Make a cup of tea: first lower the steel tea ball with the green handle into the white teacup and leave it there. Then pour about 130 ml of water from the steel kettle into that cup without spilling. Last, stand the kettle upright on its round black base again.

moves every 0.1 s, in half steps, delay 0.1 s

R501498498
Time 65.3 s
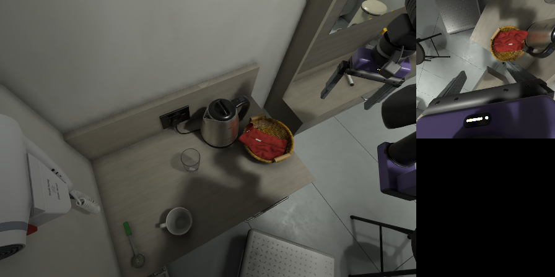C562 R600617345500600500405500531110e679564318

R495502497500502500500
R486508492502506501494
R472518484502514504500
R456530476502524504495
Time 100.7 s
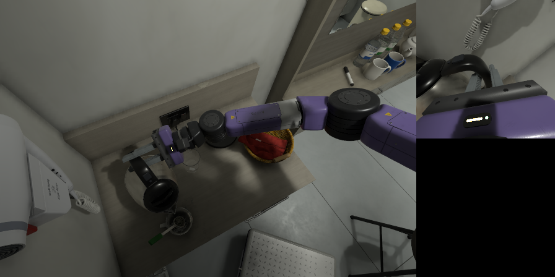C562 R443640305409522466461428557024e587602323

hold
hold
hold
hold
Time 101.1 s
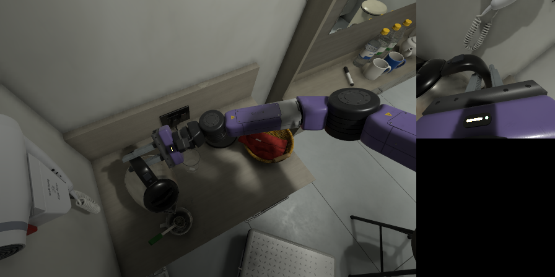C562 R443640305409522466461428557024e587602323

hold
hold
hold
hold
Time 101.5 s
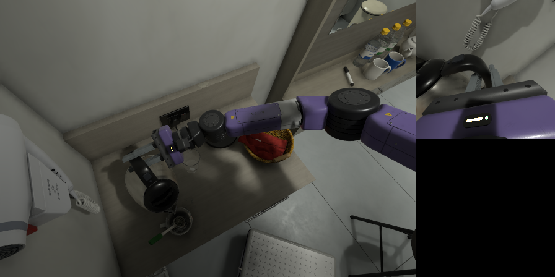C562 R443640305409522466461428557024e587602323

hold
hold
hold
hold
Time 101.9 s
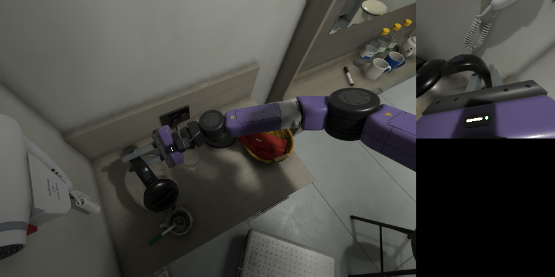C562 R443640305409522466461428557024e588602323

hold
hold
hold
hold
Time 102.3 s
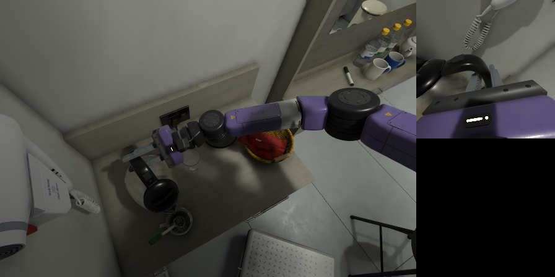C562 R443640305409522466461428557024e587602323

R506500494501502503500
R508508491505502508500
R509504489506502506500
R510494492505500503500
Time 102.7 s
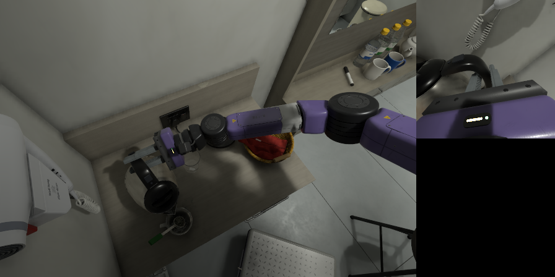C562 R444642304407519468465424555024e590607321

R509490493503500502500
R507490492502500504500
R504490493502500504500
R506492494
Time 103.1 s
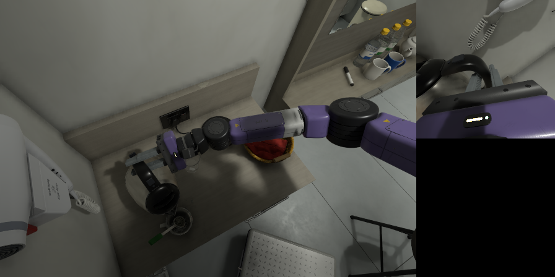C562 R445642302406518469468421552024e592609321

R506492494502500501500
R507490492503500502500
R506490494502500504500
R506492494502498504500
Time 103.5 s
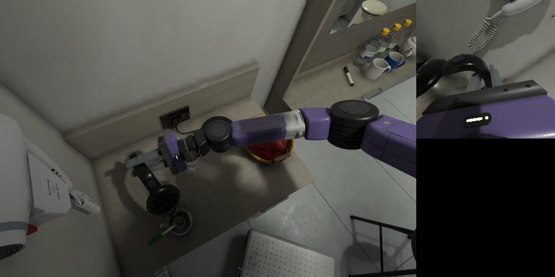C562 R446641301406516470470418549024e593611320

R507492492503498502500
R507492492503500502500
R505492491502500504500
R505492491502500504500e507522488
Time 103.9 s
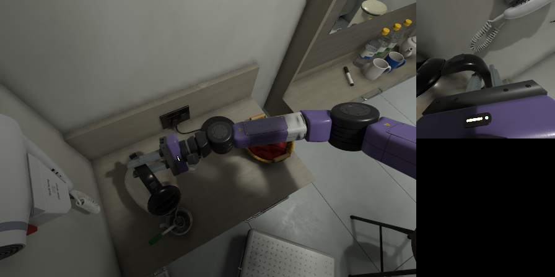C562 R446641300406515470472416547023e594613319

R506492494503500502500e508518491
R508492495503500502500e506508497
Re502502501
Re499498502
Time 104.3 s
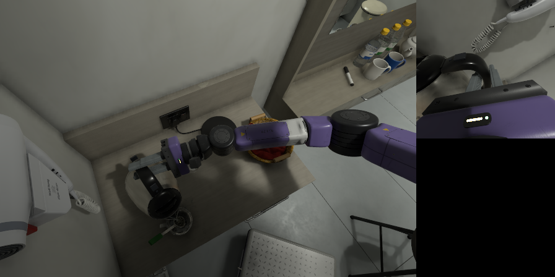C562 R447641299406514470474414544022e596616318

R502494497499500502500e499496502
hold
R502494497
hold
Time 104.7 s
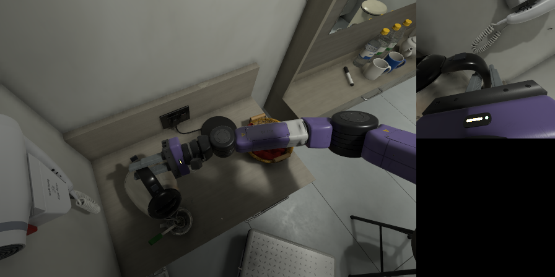C562 R447641299405513470475414544022e596616318

hold
hold
hold
hold
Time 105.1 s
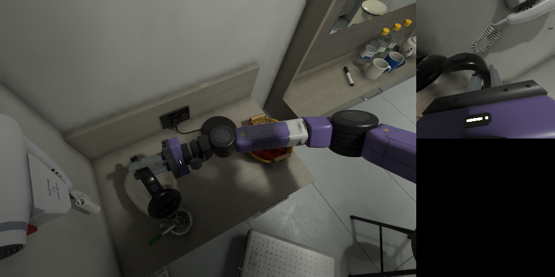C562 R447641299405513470475414543022e596616318

hold
hold
hold
hold
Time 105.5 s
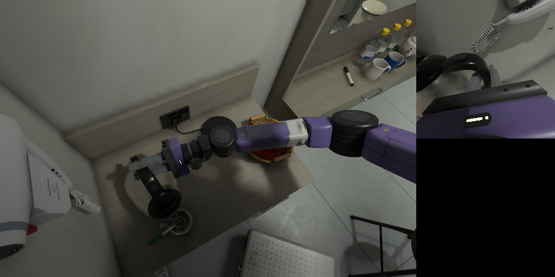C562 R447641299405513470475414544022e596616318

hold
hold
hold
hold
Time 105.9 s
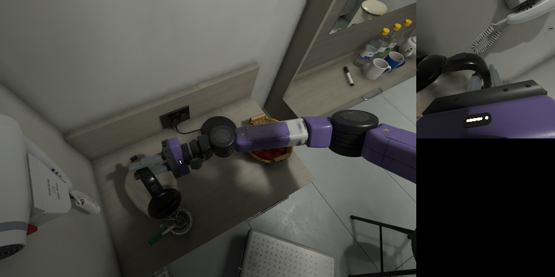C562 R447641299405513470475414544022e596616318

hold
hold
R504492498500500500500
R506492494502500501500
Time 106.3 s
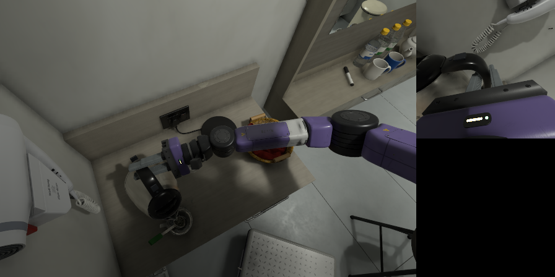C562 R447641299405513470475414543022e596616318

R507494492503500502500
R507494492502500504500
R507492492502500504500e507520488
R507492492502500504500e505516491
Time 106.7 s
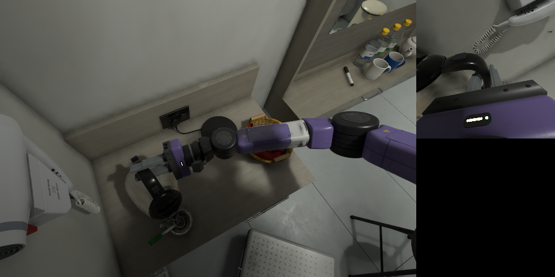C562 R448641298405511471477412541022e598619316

R507490492502500504500
R506488494502500504500
R505488496502500501500
hold
